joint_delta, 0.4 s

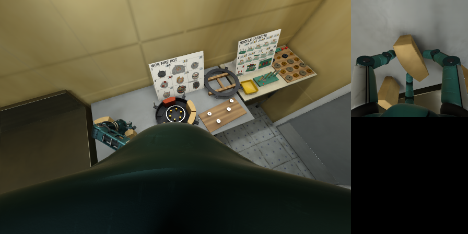R joints -61 22 65 -40 -90 -85, 343 331 93, 0 0 -100, -84 54 0, 68, tips 0 -42 152, 37 21 152, -37 21 153. Torso joints 840. Base. Camera 90 -1 912, 41 -1 -91, -2 -100 0

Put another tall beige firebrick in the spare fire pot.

R500500498500503502478t500509499i492495499m509495499 B500500500
